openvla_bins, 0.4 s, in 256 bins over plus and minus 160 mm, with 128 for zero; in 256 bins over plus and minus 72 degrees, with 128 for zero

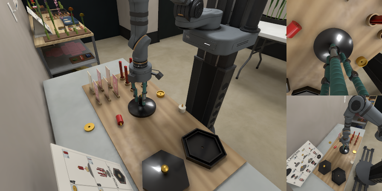R -9 20 811, 2 77 64, -41 -57 71, 36. Base. Camera 594, -3 -77 -63

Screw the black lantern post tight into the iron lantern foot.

128 128 129 125 61 72 72 128 128 128
